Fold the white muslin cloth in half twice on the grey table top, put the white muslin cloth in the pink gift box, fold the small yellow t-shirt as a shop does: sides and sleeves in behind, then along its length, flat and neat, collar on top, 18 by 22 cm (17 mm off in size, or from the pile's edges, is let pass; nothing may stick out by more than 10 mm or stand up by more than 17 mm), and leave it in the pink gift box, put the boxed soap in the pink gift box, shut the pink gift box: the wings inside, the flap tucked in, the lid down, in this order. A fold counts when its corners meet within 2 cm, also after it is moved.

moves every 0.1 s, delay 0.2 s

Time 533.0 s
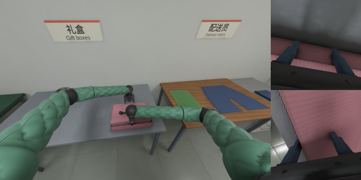C539 R490680369495594534488466593070e617625336 L482695426500600500599500513080e394593347

hold
R499500501501500500508
R500501499
R500503497500500500519
R500504494
R500503492499500499511
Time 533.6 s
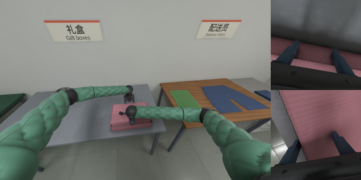C539 R490681369495594534488466593089e617625336 L482695426500600500599500513080e394593347

R501503492
R500503492498500500500
R500504493497500500500
R500503495496500499500
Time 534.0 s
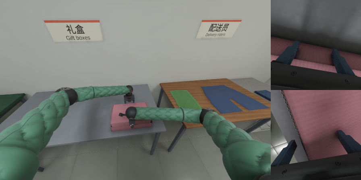C539 R490682366496594533488467594100e617626335 L482695426500600500599500513080e394593347

R500504497496500499500
R499504498496500500500
R499505498496500500500
R499505498496500499500
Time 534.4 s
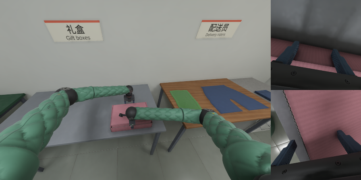C539 R491684365497596528488472595100e617627335 L482695426500600500599500513080e394593347

R500505498496500499500
R499505498
R499505498498500500500
R499504498498500500500
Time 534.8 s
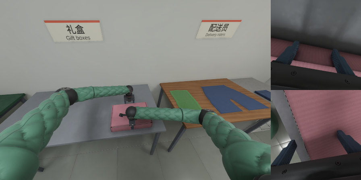C539 R491686365497597523488476596100e616627335 L482695426500600500599500513080e394593347

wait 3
R500500499
R500501499
R500502499
R499503499
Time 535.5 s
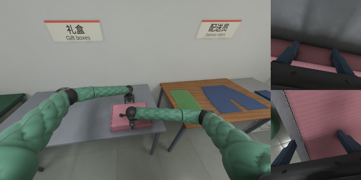C539 R491688364497597522488478597100e616628334 L482695426500600500599500513080e394593347

hold
R499502499
hold
R500501499
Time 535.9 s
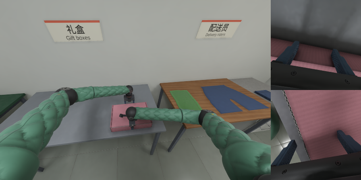C539 R490688365497597522488478597100e616628334 L482695426500600500599500513080e394593347

R500501499
R500502499
hold
R499501499
